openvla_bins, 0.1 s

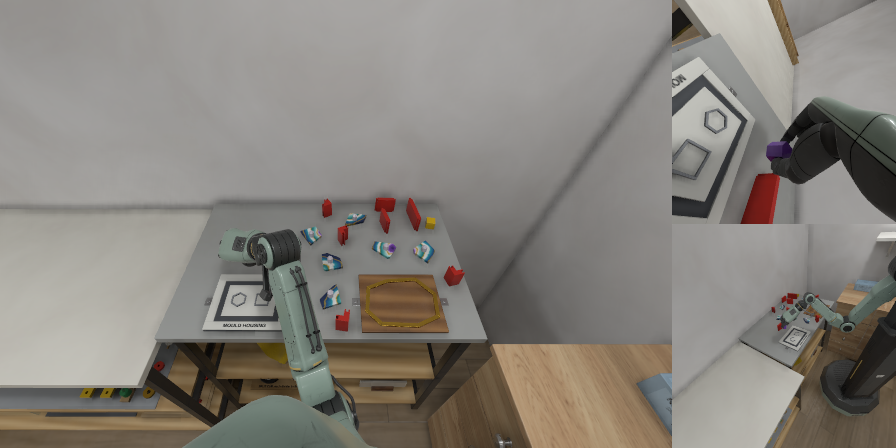R -244 89 791, -3 21 98, -97 -23 2, 12, tips 20 35 148, 20 79 150, 8 54 75, -14 52 67. Base. Head 56 45. Camera 728, 0 -71 -71

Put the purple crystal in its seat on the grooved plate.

123 143 120 129 122 124 0 128 128 128 128 128 128 128 128 128 128 128 128 128 128 128 128 128
